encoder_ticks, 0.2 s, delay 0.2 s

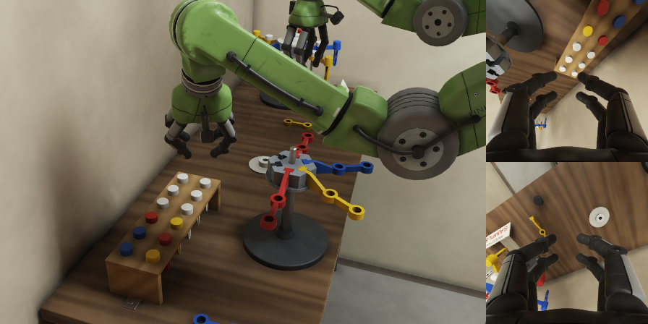R joints 17 -19 73 60 118 151 37, 463 -314 234, 0 0 -100, 45 89 0, 29, tips 18 -23 146, 18 22 146, -18 23 146, -18 -23 146. L joints 3 0 40 76 154 133 -17, 555 125 225, 18 -37 -91, 90 44 0, 30, tips 18 23 147, 18 -23 146, -18 -24 146, -18 24 146. Torso joints 817. Base. Camera 272 814 647, 24 -82 -52, -95 -30 3
2243,1837,2880,2725,3387,3765,2469,29,18,-23,146,18,22,146,-18,23,146,-18,-23,146,2080,2052,2507,2913,3803,3559,1850,30,18,23,147,18,-23,146,-18,-24,146,-18,24,146,817,0,0,2048

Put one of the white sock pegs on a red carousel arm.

2242,1838,2879,2725,3387,3764,2469,29,18,-23,146,18,23,146,-18,22,147,-18,-23,146,2013,2010,2457,3042,3741,3411,2371,30,18,23,147,18,-23,146,-18,-24,146,-18,24,146,817,0,0,2048
